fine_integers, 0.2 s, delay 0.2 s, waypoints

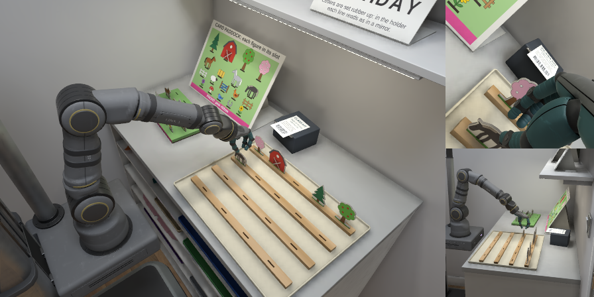R 519 -47 79, 9 -1 -100, 100 -1 9, 15, tips 13 26 105, 18 54 106, 3 53 105. Base. Camera 37 -617 769, 43 59 -68, 80 -59 -1
51908,-4703,7868,21825,21647,916,1511,1270,2584,10458,1792,5365,10555,307,5346,10497,0,0,0

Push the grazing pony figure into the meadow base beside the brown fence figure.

51871,-4562,7830,21827,21643,912,1645,1264,2554,10419,1793,5344,10550,304,5351,10499,67,3,0
